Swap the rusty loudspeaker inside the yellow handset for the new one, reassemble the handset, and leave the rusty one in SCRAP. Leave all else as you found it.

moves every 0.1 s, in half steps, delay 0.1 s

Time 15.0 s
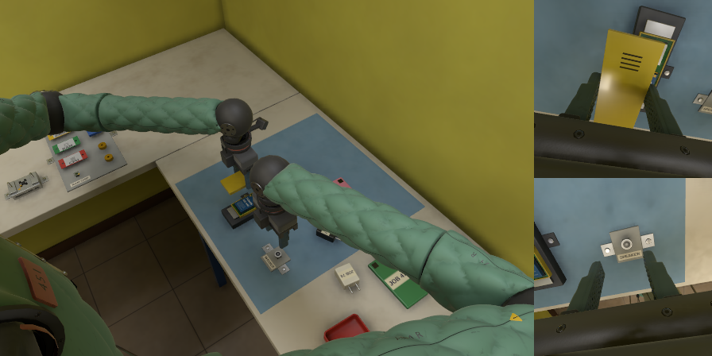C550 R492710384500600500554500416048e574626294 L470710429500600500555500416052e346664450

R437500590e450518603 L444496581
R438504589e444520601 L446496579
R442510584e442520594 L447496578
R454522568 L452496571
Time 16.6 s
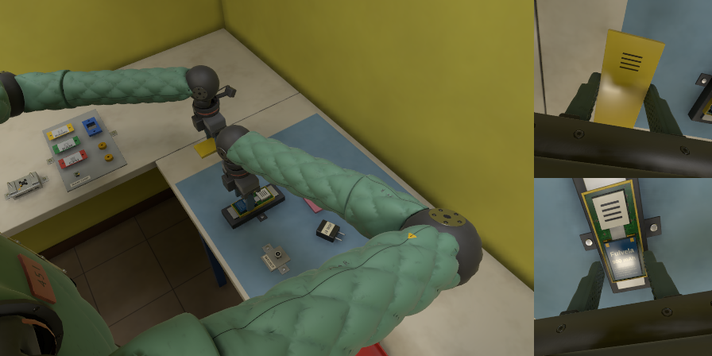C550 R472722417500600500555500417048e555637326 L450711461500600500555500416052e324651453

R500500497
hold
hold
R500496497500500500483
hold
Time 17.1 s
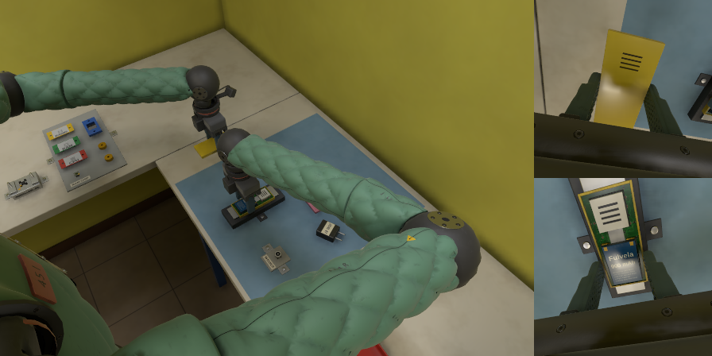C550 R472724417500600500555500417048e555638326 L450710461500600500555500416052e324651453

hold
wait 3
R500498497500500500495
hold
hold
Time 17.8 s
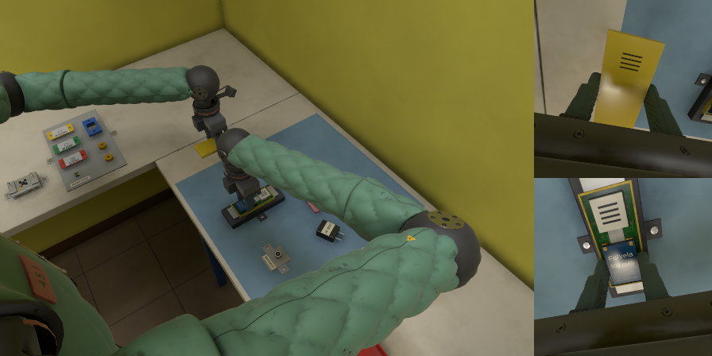C550 R472724417500600500555500417035e555638326 L450710461500600500555500416052e324651453

R501482496
R503466487e506482502
R506466457
R511478425
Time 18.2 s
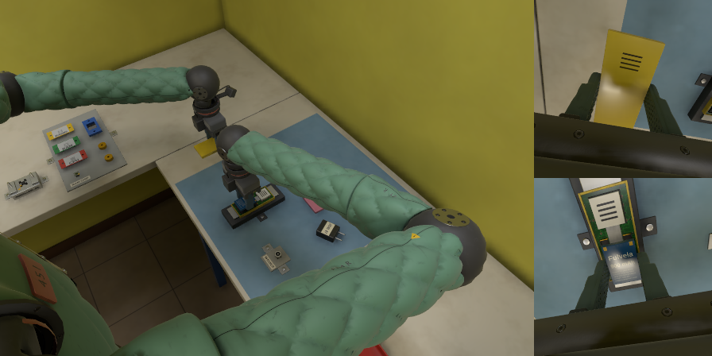C550 R472719415500600500555500417035e556635326 L450711461500600500555500416052e324651453

R513498406
R513514406e529508444
R509542433e511520463
R505560471e493532487
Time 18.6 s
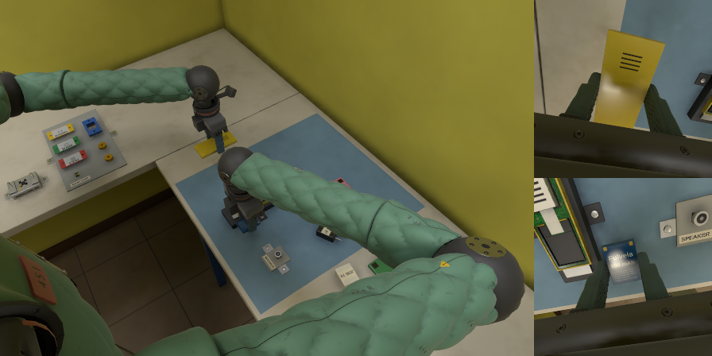C550 R475721396500600500555500417035e563635313 L450710460500600500555500416052e324651453

R500554490e488530499
R500532497
R500510497
hold
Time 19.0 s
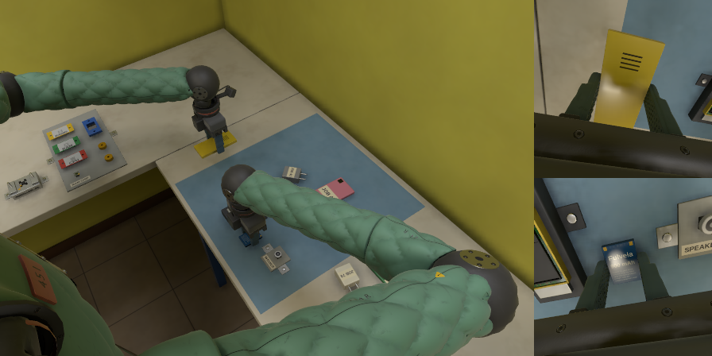C550 R475731394500600500555500417035e563640311 L450711461500600500555500416052e323651452

hold
R500498497
R500498497500500500511
hold
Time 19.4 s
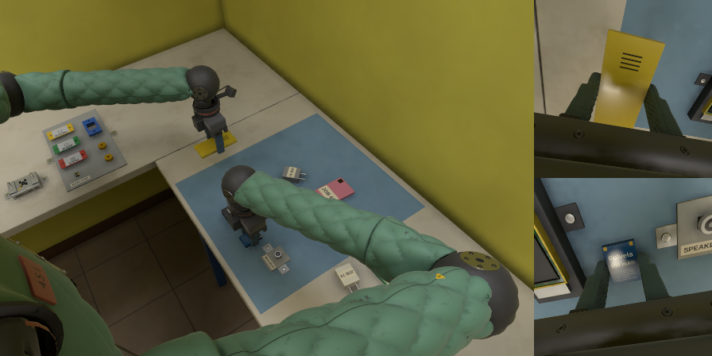C550 R475731394500600500555500417035e563640310 L450710461500600500555500416052e324651453

hold
hold
R501492498
R501466498
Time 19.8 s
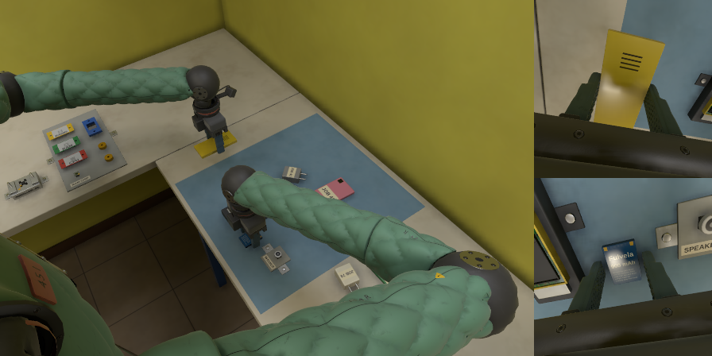C550 R475731394500600500555500417046e563640310 L450710461500600500555500416052e324651453

R502438507
R510434533
R519450566e490468543
R525474588e478480554
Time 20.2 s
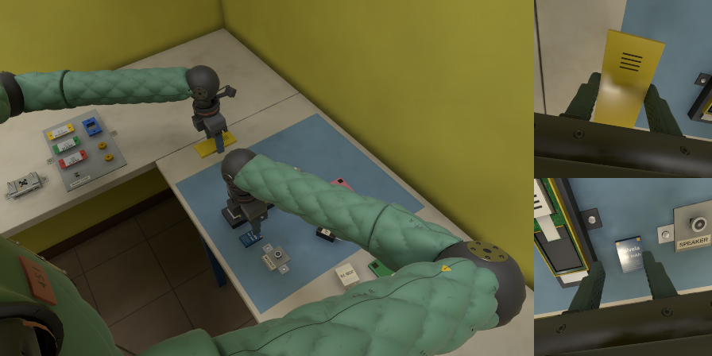C550 R477720400500600500555500417046e564636312 L450710461500600500555500416052e323651453

R526490597e471492556
R525504591e468500554
R525510578
R514518547
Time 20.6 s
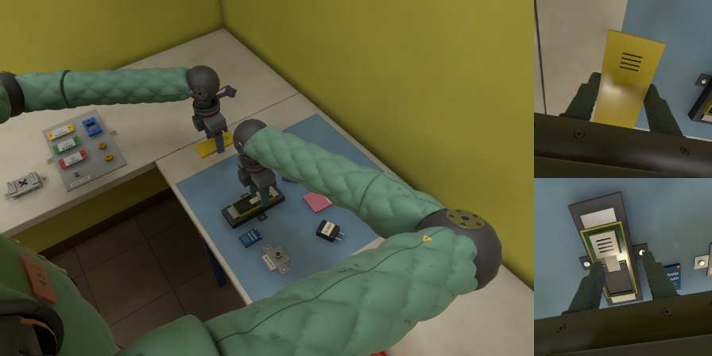C550 R482719420500600499555499417046e559632323 L450711461500600500555500416052e324651453

R506524515
R501516498
hold
hold
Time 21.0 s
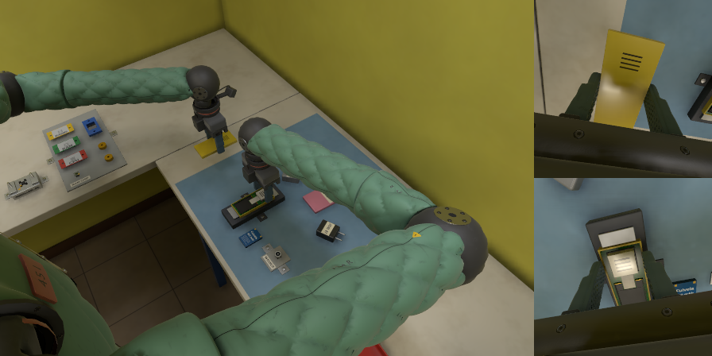C550 R484723424500600500555500417046e556635326 L450710461500600500555500416052e324651453

hold
R500498497500500500460
R500498497500500500460
R501498496501500498460
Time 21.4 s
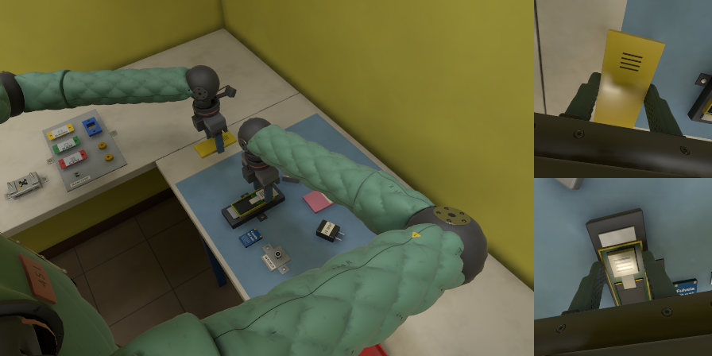C550 R484723424500600499555500417038e556635326 L450710461500600500555500416052e324651453

R500498497501500498471
hold
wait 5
R500484497
R501470496
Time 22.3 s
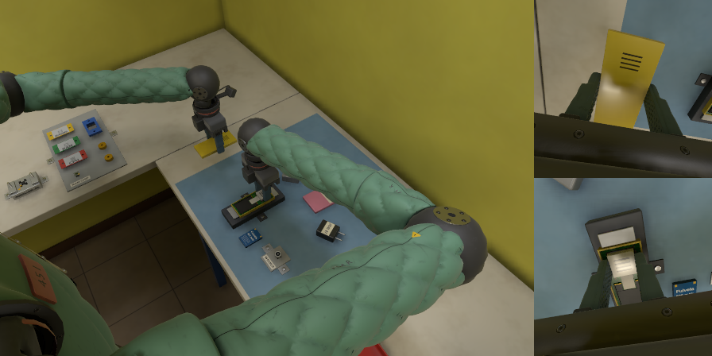C550 R484723424500600500555499417029e556635326 L450710461500600500555500416052e324651453

R505456491
R514458483
R535470462e526480470
R556488442e538486446
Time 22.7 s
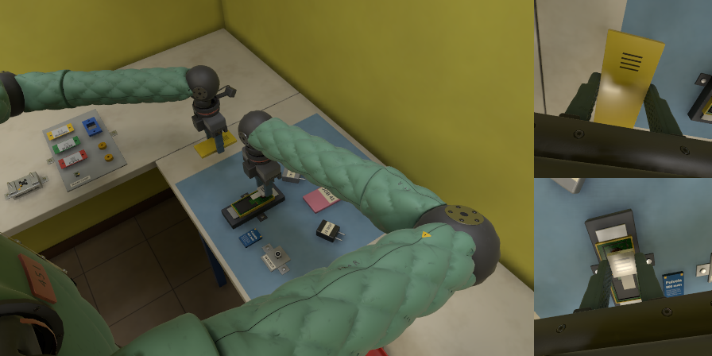C550 R486716422501600500555500417029e558631324 L450710461500600500555500416052e324651453

R562516437e532504439
R552538444e521518448
R530556465e503530474
R510562487e488536499
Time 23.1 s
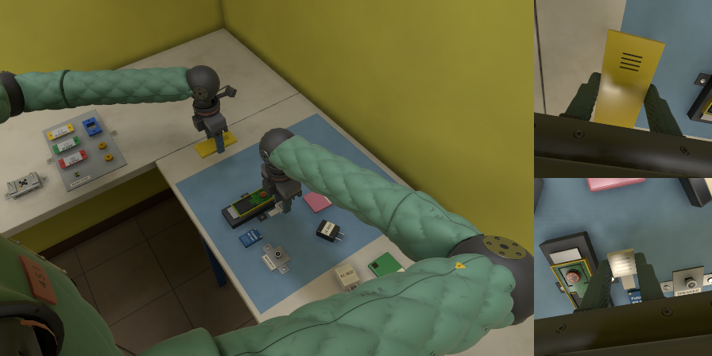C550 R498721410500600500555500417029e566630310 L450710461500600500555500416052e324651452

R498548499e485530509
R498528499e488520509
R500510497e492510507
Re495506506
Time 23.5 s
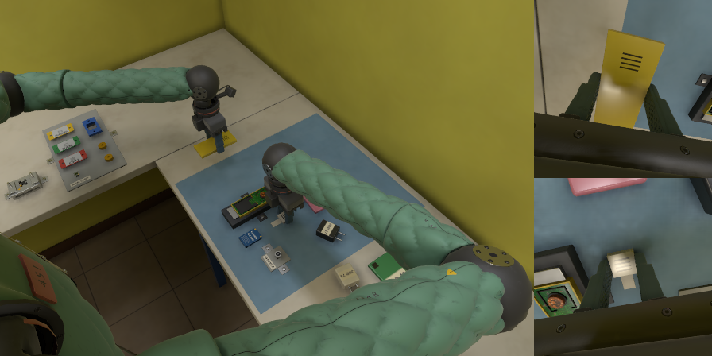C550 R498730410501600499555499417029e565636310 L450711461500600500555500416052e323651452

hold
hold
R500500497500500500510
R500500497500500500507
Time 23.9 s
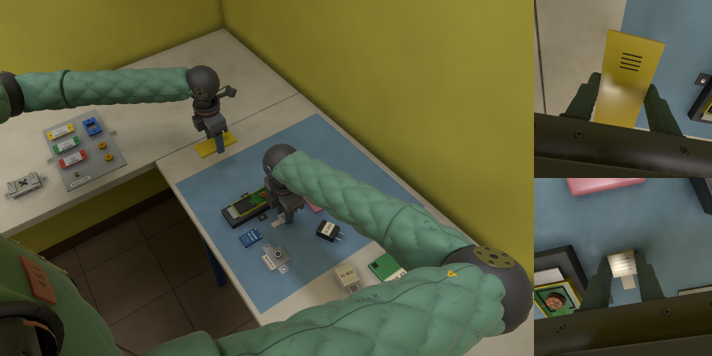C550 R498730409500600500555499417029e565636309 L450710461500600500555500416052e324651453

hold
hold
R500490497
R498464499
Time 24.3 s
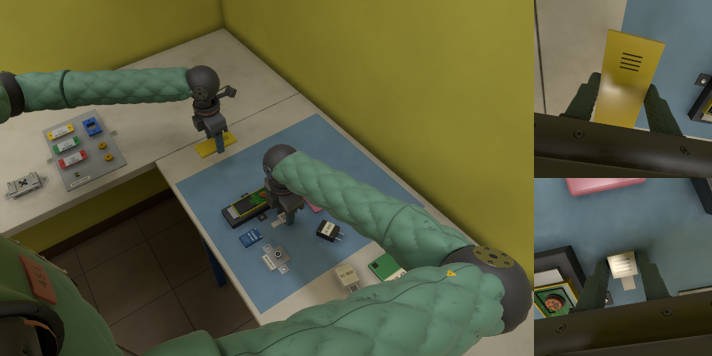C550 R498731409500600500555499417036e565636310 L450711461500600500555500416052e323651453

R493438505
R471438528e487476543
R447456552
R435482563
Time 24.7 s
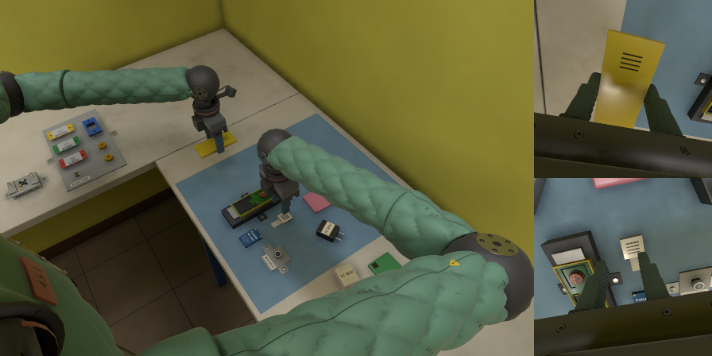C550 R494720414500600500555500417036e565631312 L450710461500600500555500416052e323651452

R440504557
R464520533e463518547
R487524510
R500516497
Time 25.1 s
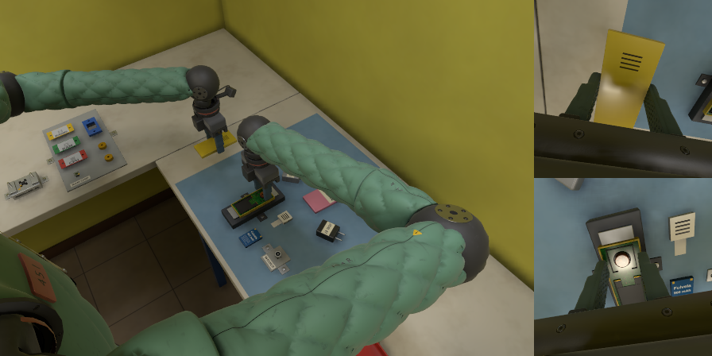C550 R484722424501600499555499417036e556634326 L450711461500600499555500416052e324651453

hold
hold
hold
R498498499500500500477
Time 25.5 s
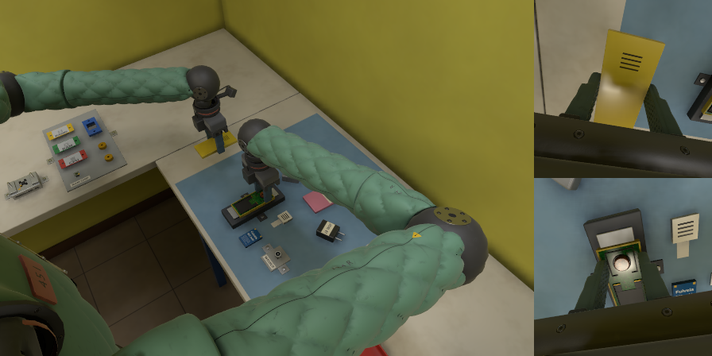C550 R484724424500600500555499417036e556635326 L450710460500600500555500416052e324651453

hold
hold
hold
hold
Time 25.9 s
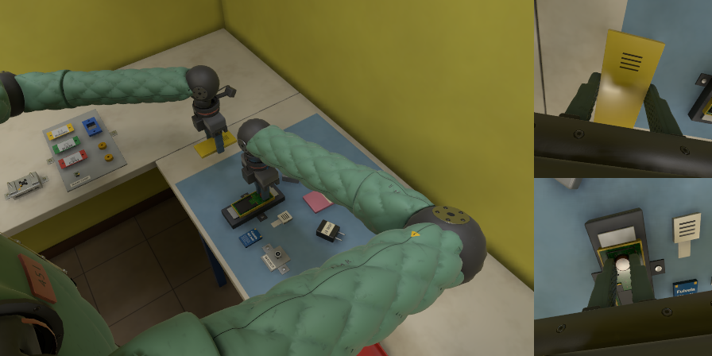C550 R484724424500600500555499417016e556635326 L450710461500600500555500416052e324651453

hold
R500498497500500500496
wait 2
R501478496
R505460491
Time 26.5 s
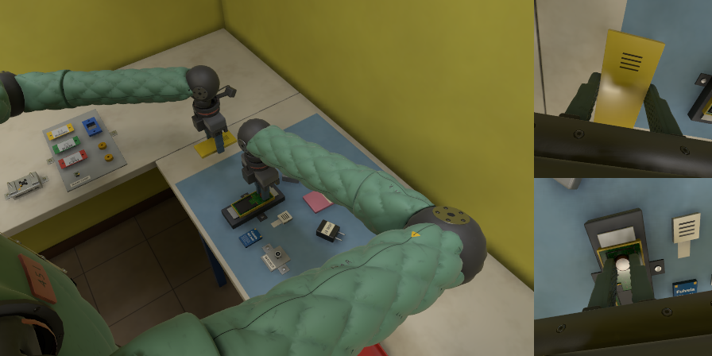C550 R484724424500600499555499417016e556635326 L450710461500600500555500416052e324651453

R516448467
R528448441
R539464421e544478438
R543482409e544484428
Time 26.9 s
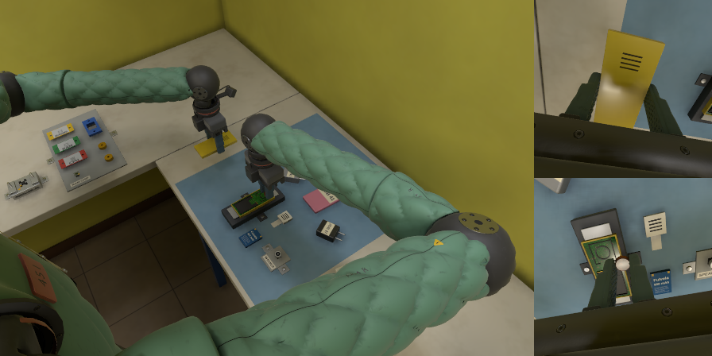C550 R488714416500600500555500417016e562630319 L450710461500600500555500416052e324651453

R545494403e541492418
R545498403e538494416
R546500406500500500500e535492413
R546500406e532492411
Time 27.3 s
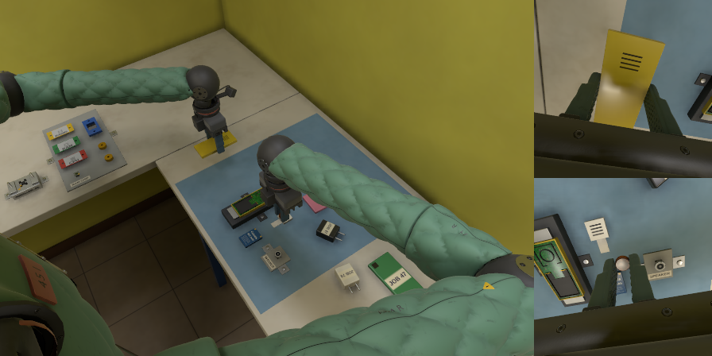C550 R498713395500600500555500417016e571627301 L450710461500600500555500416052e323651452

R544496408e529488411
R545498403e526490406
R547498405e522488403
R546498406e518486402
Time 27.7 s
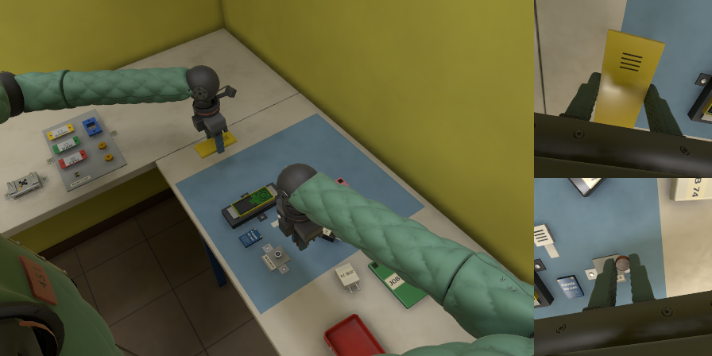C550 R508713375500600500555500417016e578624279 L450710461500600500555500416052e323651452

R546498406e514484401
R546498406e509482401
R547500405e505480400
R544500405e500480399
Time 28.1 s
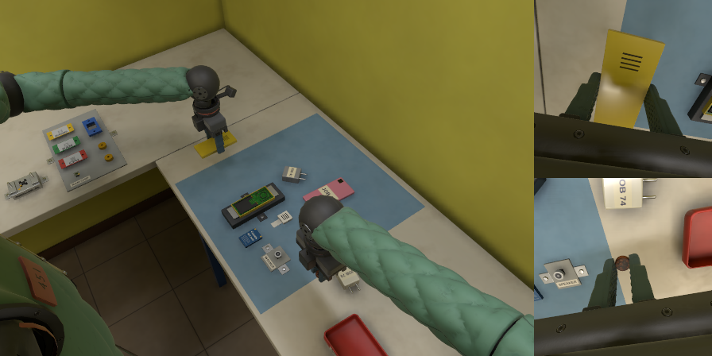C550 R518713355500600500555500417016e582620256 L450710461500600500555500416052e323651452

R544500405e496480395
R546500406e490480396
R544508408e485484402
R542520414e483486411
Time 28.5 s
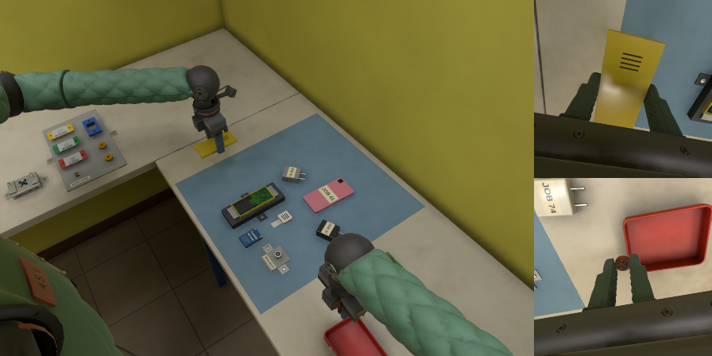C550 R528713334500600500555500417016e580615231 L450710461500600500555500416052e323651452

R532534433
R519540456
R508528481
hold
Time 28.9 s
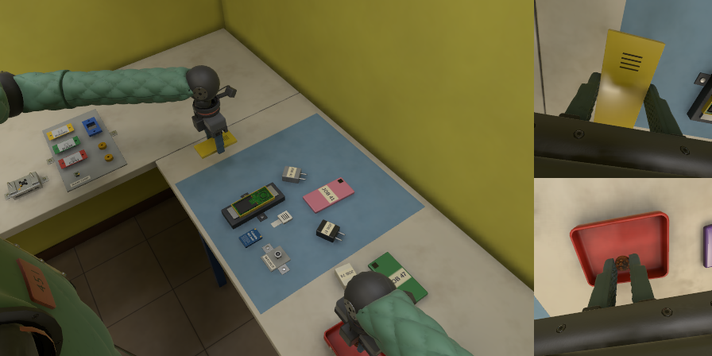C550 R534721322500600500555500417016e577614215 L450710460500600500555500416052e324651452

hold
hold
R497496498
hold
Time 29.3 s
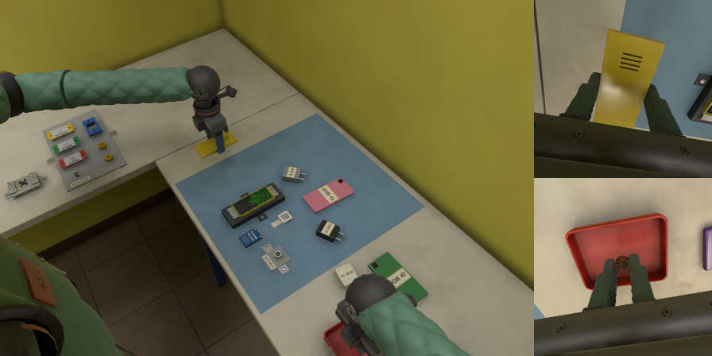C550 R535721322500600500555500417016e577614215 L450710461500600500555500416052e324651452

hold
hold
R497496500
hold
hold
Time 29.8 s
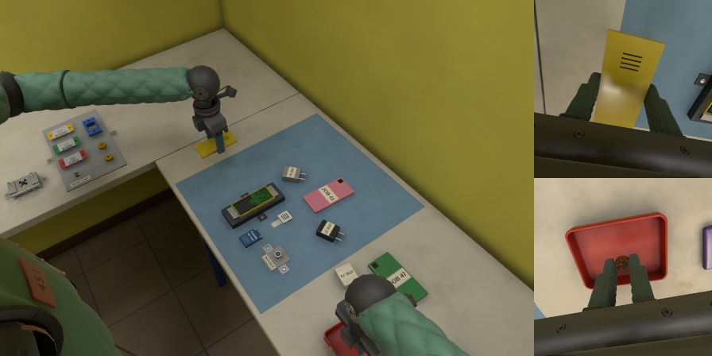C550 R534721322500600500555500417016e577614215 L450710460500600500555500416052e324651452

hold
R500522497
R500544497500502500500
R498542499
R497528500502500501500
